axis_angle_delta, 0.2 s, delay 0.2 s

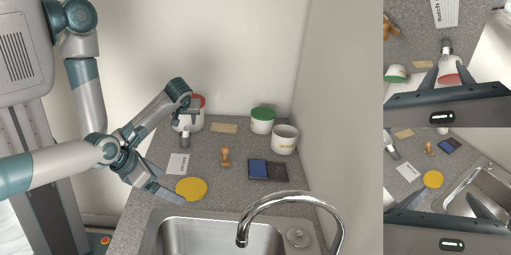R 494 270 138, 9 64 -76, 99 -14 0, 126. L 223 534 134, -45 42 -79, -68 -73 0, 57. Camera 1052 -80 748, -67 52 -53, 62 78 -1

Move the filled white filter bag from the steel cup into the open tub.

right position: 0.0 0.0 0.0; rotation: -0.77 -0.63 -0.11 0.1
left position: -0.7 0.6 -2.7
